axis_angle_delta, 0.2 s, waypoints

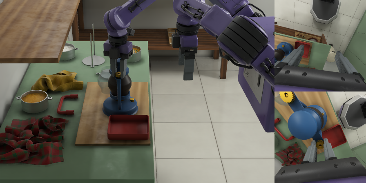R 550 -247 207, 0 -1 -100, -92 39 0, 24. L 343 -18 331, 0 0 -100, 0 100 0, 94. Base. Camera 569 1257 972, -5 -87 -49, -100 6 0

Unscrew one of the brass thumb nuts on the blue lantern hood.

right position: 0.0 0.0 0.0; rotation: 0.02 0.00 1.00 36.0; gripper: 0.0
left position: 0.0 0.0 0.0
base: 0.0 0.0 0.0
